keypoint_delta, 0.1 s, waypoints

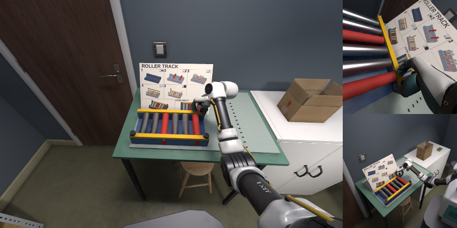R 152 555 570, 0 100 1, -68 -1 74, 33, tips 15 23 124, 24 70 125, 6 71 125, -10 40 66, -21 39 59. Base. Camera 653, 0 71 71, 100 0 0

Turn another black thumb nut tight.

R550500531496500501504500495t500500500i500500501m500499500r500500500l500501499 B500500500
